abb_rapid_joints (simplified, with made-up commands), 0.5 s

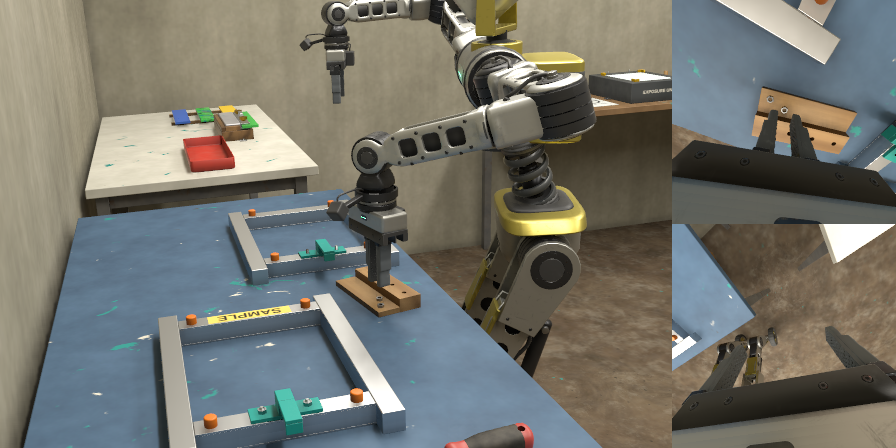R joints -25 116 29 98 113 -87 20, 403 -405 228, 0 0 -100, 0 -100 0, 110. L joints 72 103 -88 122 -95 75 -127, 275 441 53, 0 0 -100, 54 -84 0, 18. Torso joints 420. Base. Camera 221 1638 533, 10 -95 -31, -100 -9 -5
T_ROB_R: MoveAbsJ [-25.5,116.1,28.7,98.4,113.2,-87.4,20.0], v10, fine, tool0;
T_ROB_R: g_MoveTo 110.0;
T_ROB_L: MoveAbsJ [71.9,102.7,-87.6,122.0,-95.1,74.9,-126.9], v10, fine, tool0;
T_ROB_L: g_MoveTo 18.3;
Set_torso [419.6];
Set_base [0.0,0.0,0.0];

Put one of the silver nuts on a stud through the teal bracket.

T_ROB_L: MoveAbsJ [68.8,100.7,-90.9,120.4,-98.0,69.3,-125.9], v80, fine, tool0;
Set_base [-0.1,0.0,0.0];
